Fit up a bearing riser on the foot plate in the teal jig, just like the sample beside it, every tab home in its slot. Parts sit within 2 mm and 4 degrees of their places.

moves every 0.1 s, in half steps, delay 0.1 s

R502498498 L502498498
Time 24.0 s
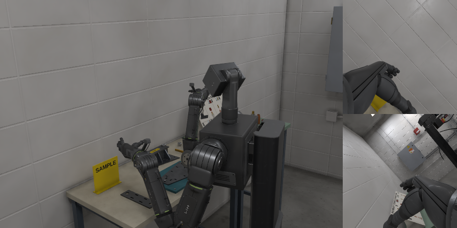C518 R538613715465505594593491535081t513490603i518589604m503590605r489590602l476588586e526685640 L456641595512495599599505488081t513510603i518411604m503411605r489410602l476412586e504704512

R502496498 L502496498
R502486498e500488500 L502486498e500488500
R502474498e500476500 L502474498e500474500
R502458498e500460498 L502458500e500458500
R504446498e498448500 L502446500e496448502
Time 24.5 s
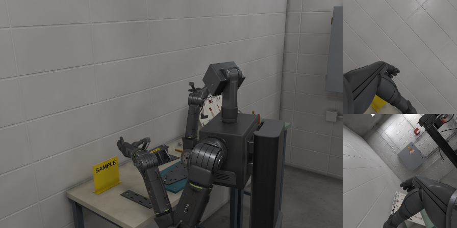C518 R538610715465505594593491535081t513490603i518589604m503590605r489590602l476588586e525681641 L456638595512495599599505488081t513510603i518411604m503411605r489410602l476412586e504700512

R504434498e494436506 L502434498e490442506
R502436500e496438504 L502434498e492442506
R502436500e496438504 L502436498e494442504
R502440500e498442502 L502440500e496444502
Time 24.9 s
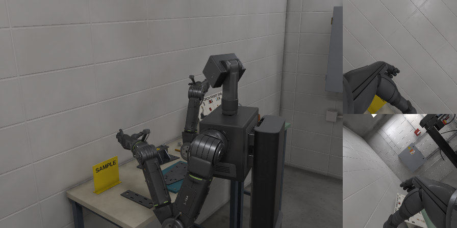C518 R538600715465505594593491535081t513490603i518589604m503590605r489590602l476588586e525671641 L456628595512495599599505488081t513510603i518411604m503411605r489410602l476412586e502691513

R504442498e500446500 L502444498e500446500
R502444498e500446498 L502446498e500446500
R502444498e500446498 L502444498e500446500
R502444498e500446500 L502444498e498444500
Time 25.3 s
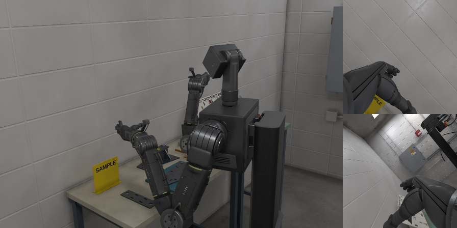C518 R538591715465505594593491535081t513490603i518589604m503590605r489590602l476588586e525662642 L456619595512495599599505488081t513510603i518411604m503411605r489410602l476412586e502682513

R502446498e502448498 L502446498e500446500
R502448498e502448498 L502448498e502446500
R504446498e500448498 L502446500e500446500
R504444498e500446500 L502444500e500446500
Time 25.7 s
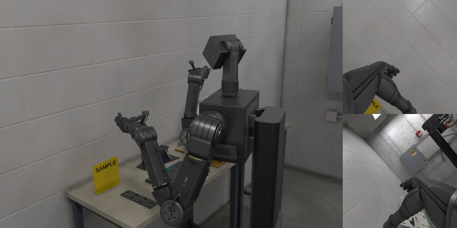C518 R538582715465505594593491535081t513490603i518589604m503590605r489590602l476588586e525653641 L456610595512495599599505488081t513510603i518411604m503411605r489410602l476412586e503673513

R504442498e500444500 L502444498e498444500
R502444498e500446500 L502444498e500444500
R502448498e502448498 L504448498e502446498
R502456498e508456492 L504456498e508448494
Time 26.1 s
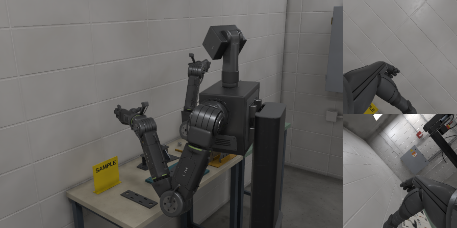C518 R538573715465505594593491535081t513490603i518589604m503590605r489590602l476588586e525644641 L456601595512495599599505488081t513510603i518411604m503411605r489410602l476412586e502664513

R502468498e508468492 L504468498e510460494
L502482498
hold
hold
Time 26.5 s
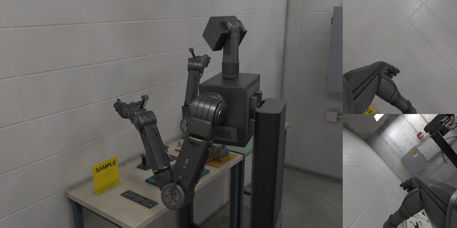C518 R538568714465505594593491535081t513490603i518589604m503590605r489590602l476588586e526640640 L456596595512495599599505488081t513510603i518411604m503411605r489410602l476412586e504659512

hold
hold
hold
hold
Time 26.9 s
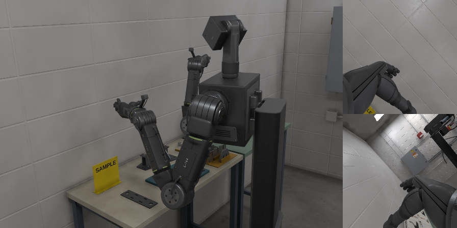C518 R538568715465505594593491535081t513490603i518589604m503590605r489590602l476588586e526640640 L456596595512495599599505488081t513510603i518411604m503411605r489410602l476412586e504659512

B500496496
B500486485
B500473472
B500462459
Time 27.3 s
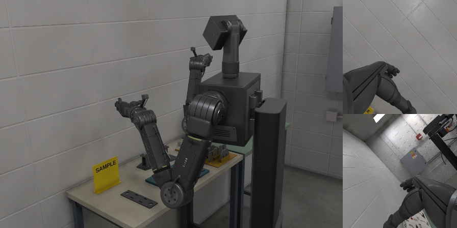C518 R546567718469504595595490531081t513490603i518589604m503590605r489590602l476588586e532640648 L459596602516494599599505484081t513510603i518411604m503411605r489410602l476412586e504659520

B500452449
B500446443
B499442439
B499442439
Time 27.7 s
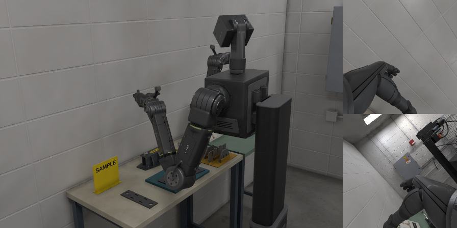C518 R585569743486505599598491515081t513490603i518589604m503590605r489590602l476588586e557640672 L480596643532495595595505468081t513510603i518411604m503411605r489410602l476412586e509659551

B499445442
B499451448
B499459456
R496496492 B500470468
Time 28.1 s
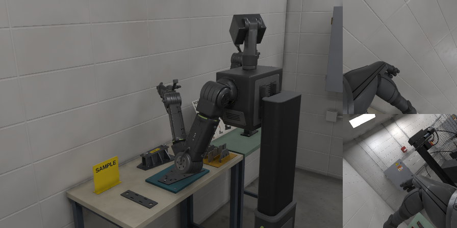C518 R624569757501505600600491499081t513490603i518589604m503590605r489590602l476588586e585640691 L505596674547495588588505454081t513510603i518411604m503411605r489410602l476412586e519659579

B500483481
hold
hold
hold
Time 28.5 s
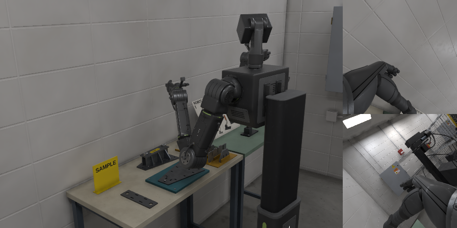C518 R631568758504505600599491496081t513490603i518589604m503590605r489590602l476588586e591640694 L509596679549495587587505451081t513510603i518411604m503411605r489410602l476412586e521659584

hold
hold
hold
hold
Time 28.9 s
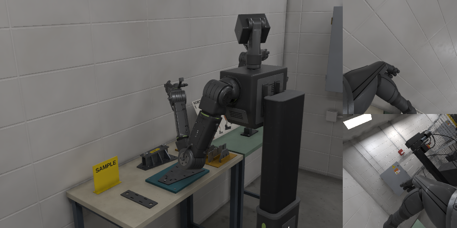C518 R632569758504505600599491496081t513490603i518589604m503590605r489590602l476588586e591640694 L509596680549495587587505451081t513510603i518411604m503411605r489410602l476412586e521659584

hold
hold
hold
Rr500496501
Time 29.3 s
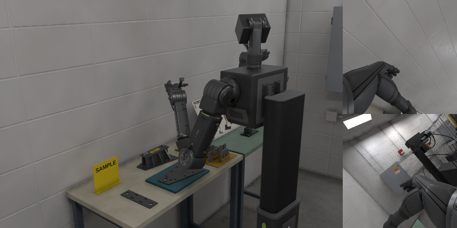C518 R631568758504505600599491496081t513490603i518589604m503590605r489590602l476588586e591640694 L509596679549495587587505451081t513510603i518411604m503411605r489410602l476412586e521659584

Ri501500500m501500500r500476499l501487505
Ri502500500r501449481l504461502
Rm502500500r502450459l506446481
Rr503470456l505459462
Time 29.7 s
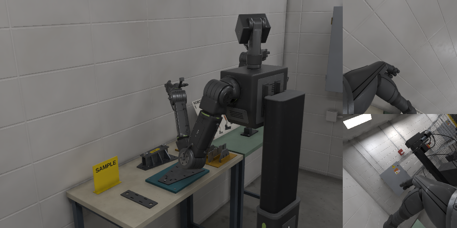C518 R631568758504505600599491496081t513490603i519589604m504590605r490541585l479550588e591640694 L509596680549495587587505451081t513510603i518411604m503411605r489410602l476412586e521659584

Rr502492471l503483463
hold
Rr500500496l500500496
Rl500500498
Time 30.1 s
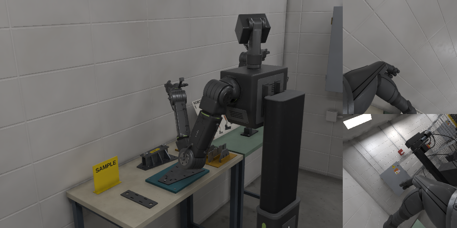C518 R631568758504505600599491496081t513489603i520589604m505590605r492534556l482532552e591640694 L509596679549495587587505451081t513510603i518411604m503411605r489410602l476412586e521659584

Rr500500499 Lr500504501
Li501500500m501500500r500524499l501513505
Li502500500r501551481l504539502
Lm502500500r502551460l506554481
Lr503530456l504541462
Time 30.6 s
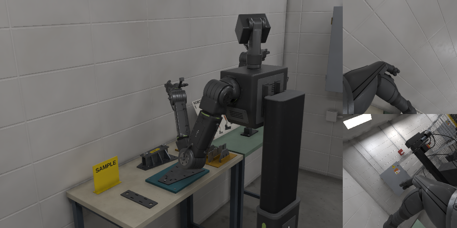C518 R631568758504505600599491496081t513489603i520589604m505590605r492534555l482533550e591640694 L509596679549495587587505451081t513510603i519411604m504411605r489448595l478438591e521659584

Lr502508470l503517463
hold
Ll500499494
Ll500500498
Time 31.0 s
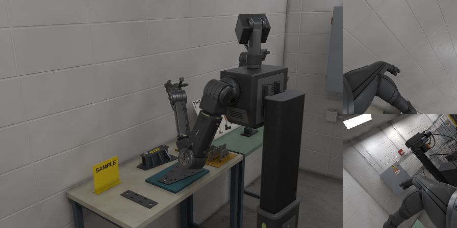C518 R631568758504505600599491496081t513489603i520589604m505590605r492534555l482533550e591640694 L509596679549495587587505451081t513511603i520411604m505411605r492466556l482467551e521659584

R496502504498496494500
R487506515493490484500
R471514527487480470500e540526498
R453524540480468455500e562536498
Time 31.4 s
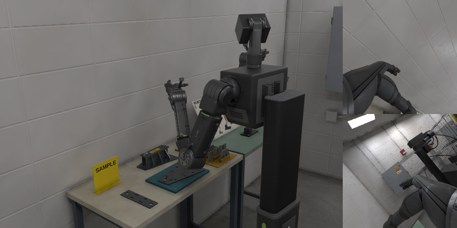C518 R629569760500508600599483501081t513489603i520589604m505590605r492534555l482533550e593642694 L509596679549495587587505451081t513511603i520411604m505411605r492466556l482467550e521659584

R436542550476458437500e586546495
R418562557469446421500e608552490
R402586556464436405500
R388614546460426395500
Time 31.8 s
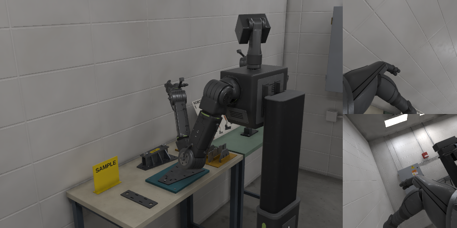C518 R616579769481528594580449531081t513489603i520589604m505590605r492534555l482533550e609650693 L509596679549495587587505451081t513511603i520411604m505411605r492466556l482467550e521659585

R379646533460416391500
R372678513456404398500e657522470
R376704491453396410500e651508468
R387722464449392428500e643494471
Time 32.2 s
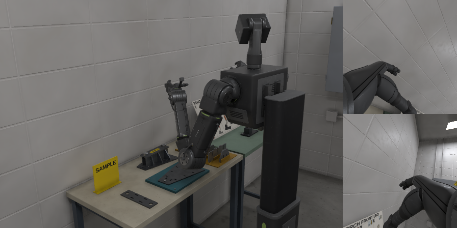C518 R595606773467564570517431571081t513489603i520589604m505590605r492534555l482533550e633654689 L509596680549495587587505451081t513511603i520411604m505411605r492466556l482467550e521659584

R408728437444396446500e635484473
R437720414441402462500e625476475
R464702399439412474500e613468480
R488674392439424484500e601462482
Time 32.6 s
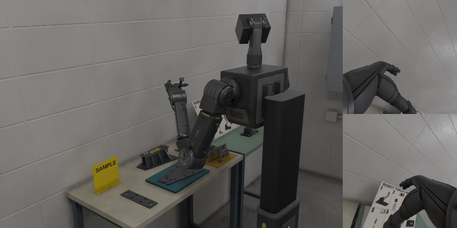C518 R582643760461589525458459581081t513489603i520589604m505590605r492534555l482533550e654652684 L509596680549495587587505451081t513511603i520411604m505411605r492466556l482467550e521659585

R506646394442438492500e588460487
R516616403448452498500e574460491
R521588417456464502500e560464494
R522562435464474503500e546470496
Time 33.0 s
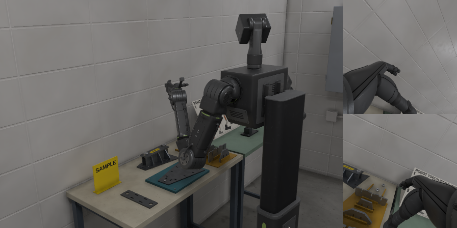C518 R583665743462591486433483572081t513489603i520589604m505590605r492534555l482533550e667646681 L509596680549495587587505451081t513511603i520411604m505411605r492466556l482467550e521659584

R518542453474482503500e532478499
R511524472
R505510484
R502502492
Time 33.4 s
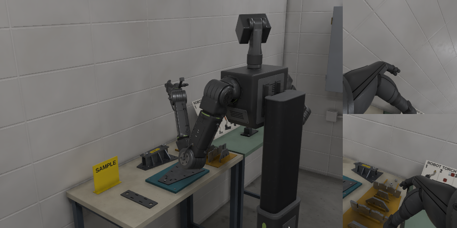C518 R586670737462589473428490569081t513489603i520589604m505590605r492534555l482533550e671643681 L509596680549495587587505451081t513511603i520411604m505411605r492466556l482467550e521659585

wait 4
R502496496
hold
hold
R500498496
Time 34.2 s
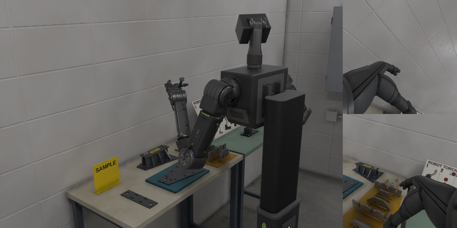C518 R586670737463589473428490569081t513489603i520589604m505590605r492534555l482533550e671643681 L509596680549495587587505451081t513511603i520411604m505411605r492466556l482467550e521659585

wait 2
L500504500498500500500
L505524516492500500500
L512566548478500501500e509502514
L529622585460500504500e513502526
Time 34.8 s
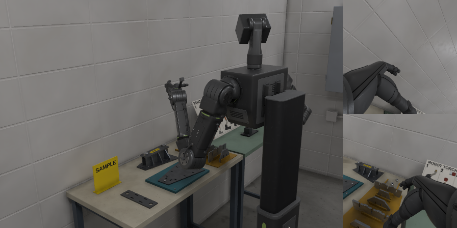C518 R586670737463589473428490569081t513489603i520589604m505590605r492534555l482533550e671643681 L510598681549497587587504451081t513511603i520411604m505411605r492466556l482467550e521659585

L556682614440500510500e517504535
L591734623423504523500e524504545
L624768611413508539500e530502551
L645780581410514553500e532502551
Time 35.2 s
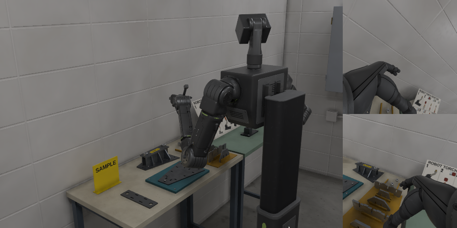C518 R586670737463589473428491569081t513489603i520589604m505590605r492534555l482533550e671643681 L519629700549529582587493451081t513511603i520411604m505411605r492466556l482467550e525660592

L652766544416518567500e532500549
L636732509429520573500e528500545
L610684488445520570500e523498537
L575630479462516555500e517498527
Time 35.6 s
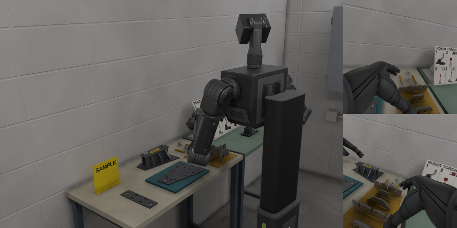C518 R586670737463589473428490569081t513489603i520589604m505590605r492534555l482533550e671643681 L542673707536576554583500445081t513511603i520411604m505411605r492466556l482467550e530660599

L543578482477512537500e511498520
L522536489489506518500e504498512
L508512494
hold
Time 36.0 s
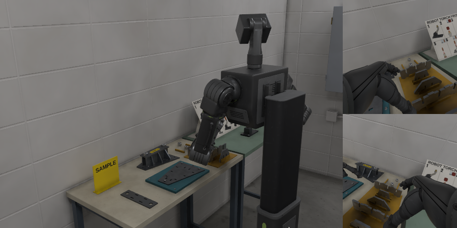C518 R586670737463589473428490569081t513489603i520589604m505590605r492534555l482533550e671643681 L549687705522588542579510439081t513511603i520411604m505411605r492466556l482467550e532660601

hold
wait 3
L500498494
hold
hold
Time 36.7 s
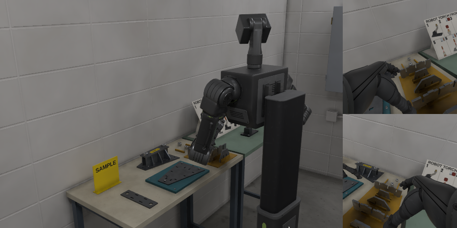C518 R586670737463589473428490569081t513489603i520589604m505590605r492534555l482533550e671643681 L549687704522589541579509439081t513511603i520411604m505411605r492466556l482467550e531660601

hold
R498508498t500501500i500496501m500498500 L506506504t500499500i500504501m500502500
R496520498t500507501i500490501m500493500 L514518511t500493501i500510501m500507500
R492542502t500511501i500486501m500488500 L527538521t500489501i500514501m500512500
R488560504t500515501i500488500m500488500 L533554527t500485501i500512500m500512500
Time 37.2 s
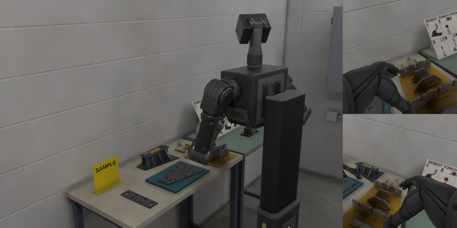C518 R586672737463589473428491569078t513493604i520582606m505585605r492534555l482533550e670644680 L551689705522589541579509439078t513507604i520418606m505415605r492466556l482467550e533660602

R482584507t500513500i500489500m500488500 L529562521t500487500i500511500m500512500
R480600509t500512500i500489500m500488500 L518560511500500500500t500488500i500511500m500512500
R480604507500500500500t500513500i500488500m500488500 L508546502t500487500i500512500m500512500
R484596505t500513500i500488500m500488500 L502530498t500487500i500512500m500512500
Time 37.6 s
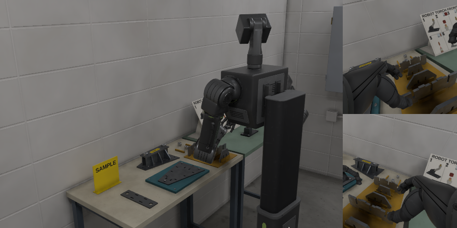C518 R583686739462588472428491568047t513509604i520567606m505570605r492534555l482533550e665648680 L555698709522589541579509439047t513491604i520433606m505430605r492466556l482467550e538660605

R490578500t500511500i500495500m500488500 L500516498t500489500i500505500m500512500
R496558498t500503500i500494500m500495500 Lt500497500i500505500m500505500
R500540498t500503500i500497500m500495500 Lt500497500i500503500m500505500
R500524498t500503499i500497499m500498499 Lt500497499i500504499m500502499
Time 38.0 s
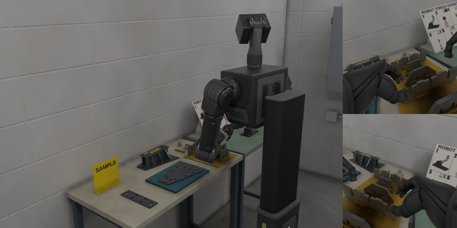C518 R581699739462588472428491568026t513520605i520558606m505558605r492534555l482533550e660651679 L555702709522589541579509439026t513480605i520442606m505442605r492466556l482467550e539660605

R500512498t501515496i499492498m500492497r500500498l501500498 Lt501485496i499508498m500508497r500500498l501500498
Rt500502500i500499500m500499500r499500500l501500500 Lt500498500i500502500m500501500r499500500l501500500
Rt501509498i500495499m500495499r500500499l500500499 Lt501491498i500505499m500505499r500500499l500500499
Rt499494502i501504501m500503502r500500501l500500501 Lt499506502i501496501m500497502r500500501l500500501
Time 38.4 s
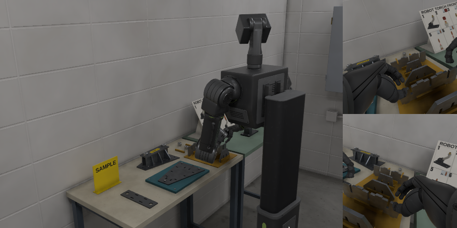C518 R581701740462588472428491568013t513528603i519553605m505554604r491534555l482533550e659651679 L555702709522589541579509439013t513472603i519447605m505446604r492466555l482467550e539660605

hold
hold
R500508498 L500508498
R498520498 L498520498
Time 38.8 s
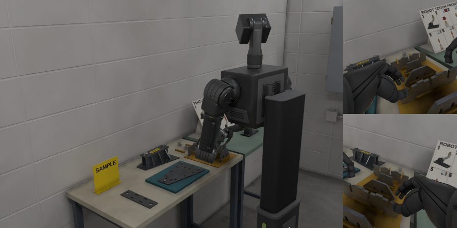C518 R581702740462588472428491568020t512523604i520556605m505556606r492534555l482533550e659651679 L555702709522589541579509439020t512477604i520444605m505444605r492466556l482467550e539660605

R498534498 L498534498e498498508
R498542498t500504500i500497500m500496500 L500542498t500496500i500503500m500503500e492494512
R500538498t500506500i500495500m500494500 L500538498t500494500i500505500m500506500
R500526498i500495500 L500526496i500505500
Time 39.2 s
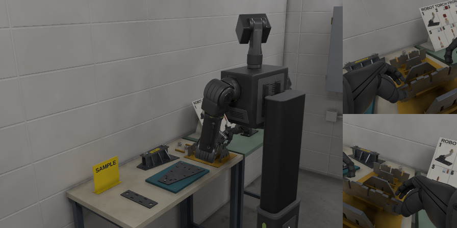C518 R581707740462588472428491568018t512524605i520555605m505554606r492534555l482533550e656653679 L555707710521589541579509439018t512476605i520445605m505445606r492466556l482467550e538660606

R500514498t500505500i500495500m500494500 L500514496t500495500i500505500m500506500
Rt500505500i500495500m500494500 Lt500495500i500505500m500506500
Rt500505500i500495500m500494500 Lt500495500i500505500m500506500
Rt500505500i500494500m500494500 L500500498t500495500i500506500m500506500e488496508
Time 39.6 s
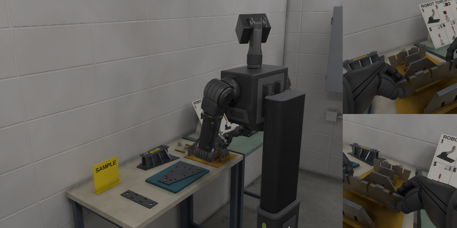C518 R581710740462588472428491568005t512530605i520549606m505547606r492534555l482533550e656653679 L555710709521589541579509439005t512470605i520451606m506453606r492466556l482467550e538660606

Rt500500499i500494500m500499499 Lt500500499i500506500m500501499e484494511
Rt501506498i499498499m500496498 Lt501494498i499502499m499504498
Rt501513495i498496497m499494496r500500499l500500498 Lt502487495i498504497m499506496r500500498l500500498
Rt502519493i498495497m499492496r500500497 Lt502481493i497506496m499509496
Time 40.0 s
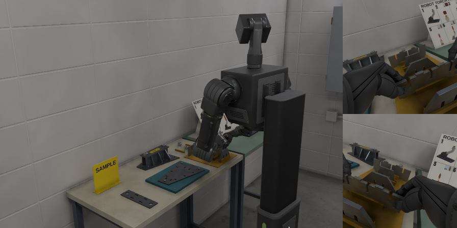C518 R581710740463588472428491568003t512530605i520545606m506545606r492534555l482533550e656653679 L555710710521589541579509439003t512470605i520455607m505454606r492466556l482467550e536659608

R502494496t502519493i498493497m499491496l501500498 L500496496t502481493i498507496r500500497l501500498
R502488496l501500498 L500488496l501500498
R500476498i498492497m499490495r500500498 L500476496i499508497m499510495r500500498e488498502
R500464498t502517494r500500498l500500498 L500464496r500500498l500500498
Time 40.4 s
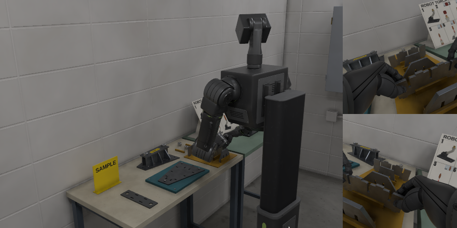C518 R581710740463588472428491568001t513532604i520546605m506546606r492534552l483533548e656653678 L555709710521589541579509439001t512467604i519454606m505454606r492467553l483467548e536659607

R500456498r500500498l500500498 L500458496r500500498l500500498
R500454498 L500454496
R500460498t502517493r500500498l500501498 L498460496r500500498l500499498
R500468498 L498468498
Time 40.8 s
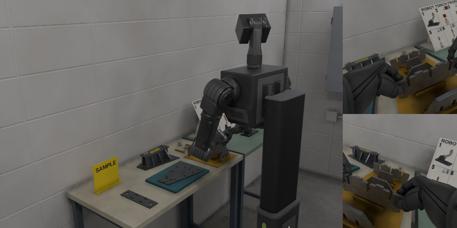C518 R581703740463589472428491568001t512532605i519546605m506546606r492533550l482533546e659652679 L555703709522589541579509439001t512467604i520454606m504454606r492467551l482467546e534659607

R500478498 L498480498
Rr500501499l500501499 Lt502483494r500499498l500499499
hold
L500496496
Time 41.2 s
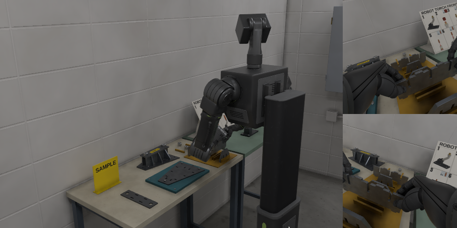C518 R581700740463589472428491568001t512532605i519546605m506546606r492534549l482534544e660651679 L555700710522589541578509439001t512468605i520454606m504454606r492466548l482466544e533659607

Rr500501499l500501499
Lt501483493i498509496r499499499l500499499
R498496492 L496496492
R489496486 L487496484
R473494473t501516494r499501499 L471494473
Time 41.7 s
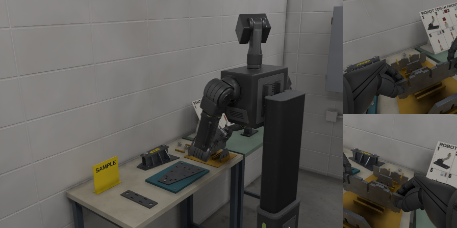C518 R581700740463588472428491568001t512532605i519546605m506546606r492535548l482535543e660651679 L555700709522589541579509439001t512468605i520454605m504454606r491465547l482465543e533659606

R454492460 L452492458
R436488442 L434488442e444500444
R419486429 L419488427e431496431
R409484419 L409488417e423490419
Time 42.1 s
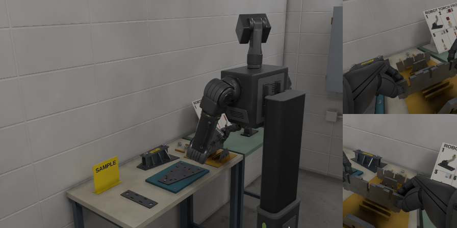C518 R573700733463589472428491568001t512532605i519546605m506546606r491536547l482535543e657654676 L547699703521589541579509439001t512468605i520454605m504454606r491465547l482464543e525659598

R403484416 L403488414e425484413
R401484414 L401486414e425476411
R401484414 L401486414e427468411
R401484414 L401486414e429460411
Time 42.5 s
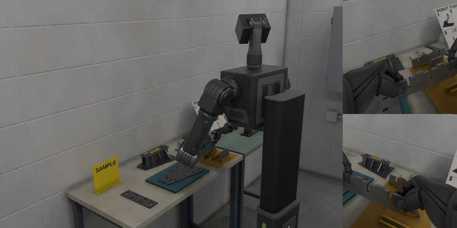C518 R557698720463589472428491568001t512532605i519546605m506546606r491536547l482535543e648659669 L531697690522589541579509439001t512468605i520454605m504454606r491465547l482464543e513656583

R401484414 L401486414e433454410
R401484414e435518470 L401486414e437448412
R401484414e446510494 L401486414e441440414
R401486416502498502500e452504514 L401488414500500502500e445434418
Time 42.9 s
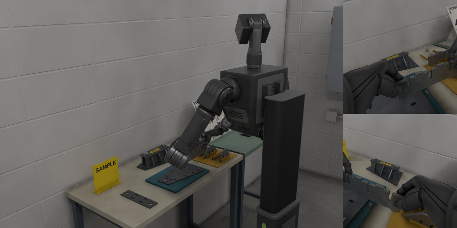C518 R541696706463589472428491568001t512532605i519546605m506546606r491536547l482535543e637663663 L515696676522589541579509439001t512468605i520454605m504454606r491465547l482464543e502648569

R403488416e451500522 L403490414e451430420
R409496419e449500524 L407498417e459434429
R417508425e449498524 L415508427e470444441
R436522440e457496524 L434522440e484464459
